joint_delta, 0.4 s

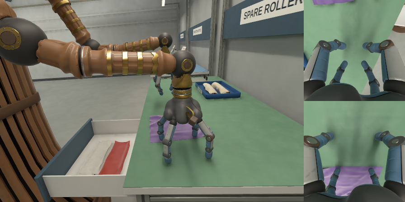R joints 1 27 -20 58 7 -84 -127, 716 -132 840, 1 -3 -100, -80 59 -2, 165, tips 0 -92 179, 92 0 179, 0 93 179, -92 0 179. L joints 24 19 -25 81 5 -98 53, 669 311 914, -1 5 -100, -61 -79 -3, 77, tips 0 48 179, 48 0 179, 0 -48 179, -48 0 179. Torso joints 615. Base. Camera 660 -610 1186, -9 93 -34, 100 7 -7

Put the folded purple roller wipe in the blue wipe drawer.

R504493497531492479502468t500513501i483500501m500480502r519500501 L490497498502500500512501t500499500i499500500m500500500r501500500 B500500500
